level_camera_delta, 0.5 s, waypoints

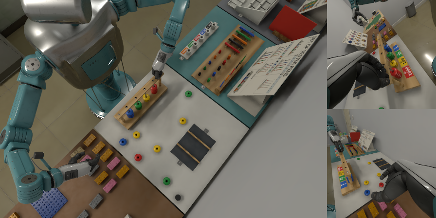R -284 808 67, 7 82 57, 99 0 -12, 28, tips 15 17 124, 15 77 126, 6 43 74. L -16 881 474, 0 100 0, 44 -1 90, 19, tips 17 -30 124, 22 -63 125, 4 -64 125. Base. Camera 1882, 1 95 31, 100 -1 0

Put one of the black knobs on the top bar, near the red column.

R500500500500500500501t500500500i500500500m500500500 L504500502500624500485t498485496i499509497m500507497 B500500500
